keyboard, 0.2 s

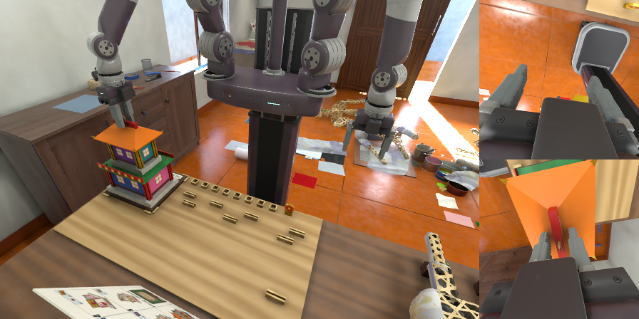R -368 349 704, 0 100 0, -42 0 -91, 30. L 387 401 623, 0 100 -1, -91 1 41, 94. Base. Camera 1384, 1 58 82, 100 -1 0

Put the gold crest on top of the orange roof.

R> r13
